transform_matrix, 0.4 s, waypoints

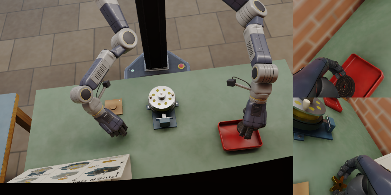R 631 -175 16, 1 0 -100, 61 79 0, 31, tips 15 23 125, 24 69 126, 6 70 126, -10 40 66, -21 39 59. L 682 331 57, 0 0 -100, -97 26 0, 48, tips 15 -15 124, 24 -78 126, 6 -79 125, -10 -43 56, -22 -42 51. Base. Camera 1065 21 1023, -50 -6 -87, 4 99 -9
right matrix: -0.794 0.608 0.006 0.631 0.608 0.794 0.000 -0.175 -0.005 0.004 -1.000 0.016; gripper: 0.031; thumb: 0.015 0.023 0.125; index: 0.024 0.069 0.126; middle: 0.006 0.070 0.126; ring: -0.010 0.040 0.066; little: -0.021 0.039 0.059
left matrix: -0.260 -0.966 0.002 0.682 -0.966 0.260 0.001 0.331 -0.002 -0.002 -1.000 0.057; gripper: 0.048; thumb: 0.015 -0.015 0.124; index: 0.024 -0.078 0.126; middle: 0.006 -0.079 0.125; ring: -0.010 -0.043 0.056; little: -0.022 -0.042 0.051
base: 0.000 0.000 0.000

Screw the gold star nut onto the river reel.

right gripper: 0.010; thumb: 0.016 0.041 0.120; index: 0.022 0.061 0.123; middle: 0.006 0.062 0.122; ring: -0.010 0.040 0.063; little: -0.021 0.039 0.057
left matrix: -0.260 -0.966 0.002 0.682 -0.966 0.260 0.002 0.331 -0.003 -0.002 -1.000 0.058; gripper: 0.033; thumb: 0.016 -0.035 0.121; index: 0.023 -0.068 0.124; middle: 0.006 -0.068 0.122; ring: -0.011 -0.042 0.056
